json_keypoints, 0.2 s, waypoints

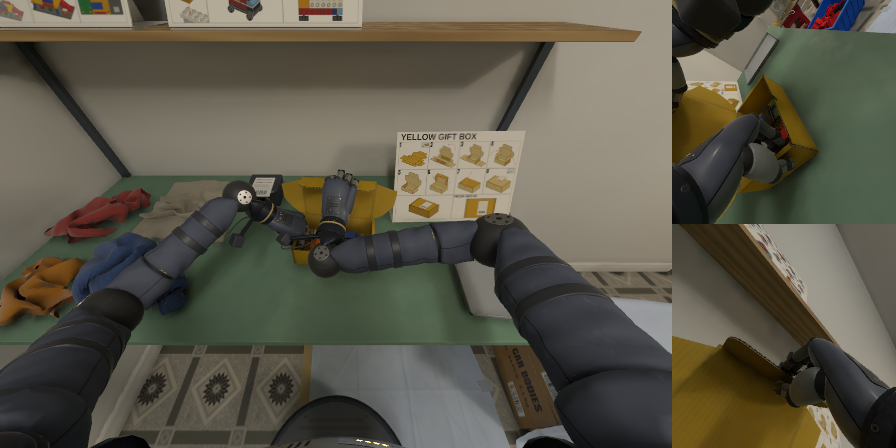R 614 -5 224, 91 -19 -37, 36 -4 93, 3, tips 15 38 124, 22 56 126, 4 56 125, -13 55 123, -27 57 110. L 551 117 55, 21 -2 -98, 12 99 0, 4, tips 15 -36 124, 21 -54 126, 4 -55 125, -12 -54 122, -28 -53 110. Base. Head 0 46. Camera 129 0 575, 70 0 -72, 0 -100 0
{"right": {"points": [504.6, 17.6, 268.2, 609.8, -4.7, 213.7, 618.2, -5.6, 235.1], "thumb": [14.9, 38.1, 123.7], "index": [21.6, 56.1, 126.3], "middle": [4.4, 56.0, 125.3], "ring": [-12.6, 55.5, 123.0], "little": [-27.5, 57.1, 109.7]}, "left": {"points": [525.4, 119.6, 172.2, 552.2, 128.6, 55.0, 549.3, 105.1, 54.9], "thumb": [15.1, -35.8, 124.5], "index": [21.4, -54.1, 125.7], "middle": [4.2, -54.8, 125.0], "ring": [-12.4, -54.4, 121.9], "little": [-27.9, -53.1, 109.5]}, "base": [0.0, 0.0, 0.000], "head": [0.001, 0.799]}

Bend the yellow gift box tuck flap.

{"right": {"points": [505.5, 17.3, 253.6, 609.0, -5.5, 195.8, 619.1, -6.6, 220.6], "thumb": [14.9, 33.1, 123.7], "index": [20.6, 57.1, 124.3], "middle": [4.4, 58.0, 124.3], "ring": [-12.6, 58.5, 122.0], "little": [-27.5, 63.1, 109.7]}, "left": {"points": [526.3, 119.9, 172.1, 552.7, 126.9, 54.8, 550.3, 107.1, 54.8], "thumb": [19.9, -72.4, 104.9], "index": [19.1, -33.7, 115.8], "middle": [4.5, -47.7, 121.7], "ring": [-11.9, -47.4, 119.6], "little": [-26.3, -50.2, 108.5]}}
